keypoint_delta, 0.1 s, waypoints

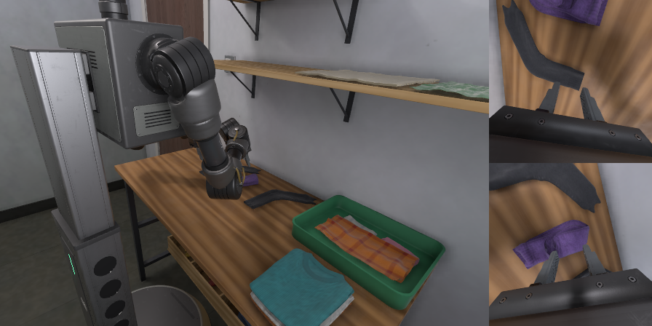R 18 494 1049, 31 91 27, 80 -40 44, 47. L -158 478 1125, 18 97 16, -72 25 -64, 40. Base. Camera 585, 2 41 91, 100 -5 0

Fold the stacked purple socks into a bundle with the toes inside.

R499501501500500501500499500 L501500501498500499498500499 B500500500
